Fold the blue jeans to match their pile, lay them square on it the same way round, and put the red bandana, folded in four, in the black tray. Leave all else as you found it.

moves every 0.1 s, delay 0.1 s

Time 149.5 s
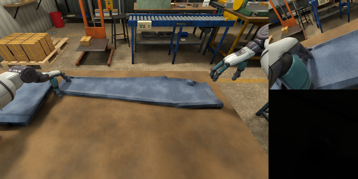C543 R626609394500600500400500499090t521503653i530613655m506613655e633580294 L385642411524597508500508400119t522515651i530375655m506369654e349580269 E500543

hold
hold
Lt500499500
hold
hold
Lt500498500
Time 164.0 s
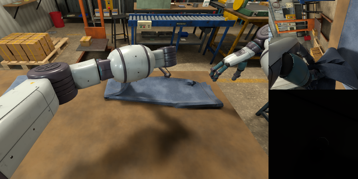C543 R626610394500600500400500499090t521503653i530613655m506613655e634581294 L493605408416553499501500400000t527442650i530415653m505427656e438568330 E500543

L523524499
L522525499e523510498
L522525499e523509497
L521527499e523511496
L519526499
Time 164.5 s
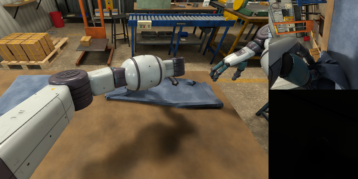C543 R626609394500600500400500499090t521503653i530613655m506613655e634580294 L505618408415553499501500400000t527442650i530415653m505427656e451574329 E500543

L517525499
L513519499
L510515499
L505508500
hold
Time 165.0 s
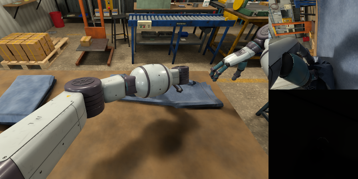C543 R626609394500600500400500499090t521503653i530613655m506613655e634580294 L513629407415553499501500400000t527442650i530415653m505427656e460579327 E500543

hold
hold
hold
hold
hold
L498495500
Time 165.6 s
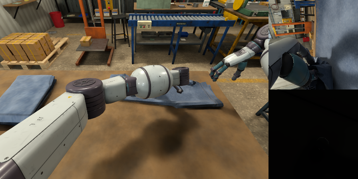C543 R626609394500600500400500499090t521503653i530613655m506613655e634580294 L513630407416554500500500400000t527442650i530415653m505427656e461580327 E500543

L495490500
L492483501
L489481501500500499500
L487479502
L484481501e483489505
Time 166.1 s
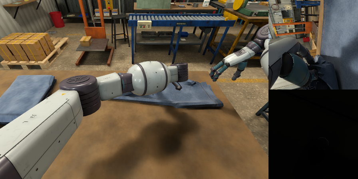C543 R626609394500600500400500499090t521503653i530613655m506613655e634580294 L509623408416554500500500400000t527442650i530415653m505427656e456578328 E500543

L483484501500499500500e483489504
L481487501
L477491501
L473493501
L470495501
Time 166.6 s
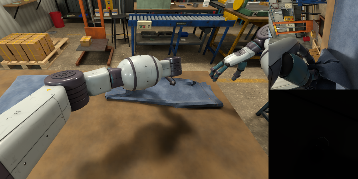C543 R626610394500600500400500499090t521503653i530613655m506613655e633581294 L500617408416555500500500400000t527442650i530415653m505427656e446574329 E500543

L471496501
L477497501
L485500501
L494509500e496501499
L500519500e502506499
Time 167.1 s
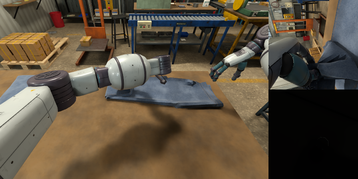C543 R626609394500600500400500499090t521503653i530613655m506613655e634581294 L488616409416555500500500400000t527442650i530415653m505427656e434574329 E500543

L505525500e508510498
L507525500
L510520500
L513518499t499480491i499513497m502516493
L513513499t498487494i499508498m501514494
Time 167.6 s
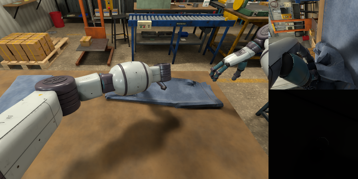C543 R626609394500600500400500499090t521503653i530613655m506613655e634580294 L491627408416555499501500400000t527442650i530415653m505427656e438578327 E500543

L511509499t497493497i500504499m501512495
hold
Lt497492497
hold
hold
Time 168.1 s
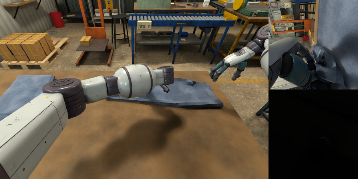C543 R626609394500600500400500499090t521503653i530613655m506613655e634580294 L495630408416554499501500400002t526444651i530415654m505427657e442580327 E500543

hold
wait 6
L500495501
L499488501
L497480501
L495476501e492486504
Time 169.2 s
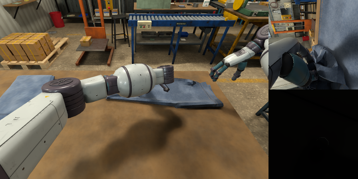C543 R626610394500600500400500499090t521503653i530613655m506613655e633580294 L495628408416555500501500400002t526444651i530415654m505427657e442579327 E500543

L492473502e490484505
L490473502e488484504
L488474501t497489496i500506499m501512495
L487474501500500501500t498485494i500508498m501513494
L485478501t498482492i500511497m501515493
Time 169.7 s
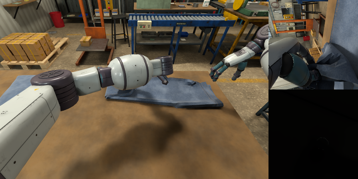C543 R626609394500600500400500499090t521503653i530613655m506613655e634580294 L491615409416555500500500400002t527444651i530415654m505427657e436572329 E500543

L482479501t499478490i500513497m502516493
L479479501t499475488i499515496m502517492
L476480501t500472486i499517495m502518491
L474481501i499518495m502519491
L473483501e476488498
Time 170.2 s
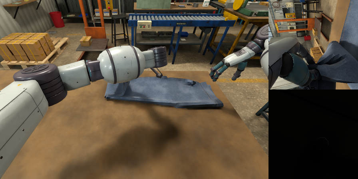C543 R626609394500600500400500499090t521503653i530613655m506613655e634580294 L481604409416554500500500400000t527442651i529416654m505428657e427568329 E500543

L473485501e476488497
L474487501t499472485i500518494
L473489500m501520490
L473490500
L472490501
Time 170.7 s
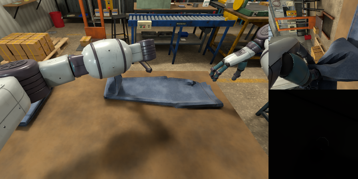C543 R626609394500600500400500499090t521503653i530613655m506613655e634580294 L468597410416554500500500400000t527442651i530417654m506428657e414563327 E500543

L472491501
L473493501e478493493
L475495500e479493493
L479496500
L484499500
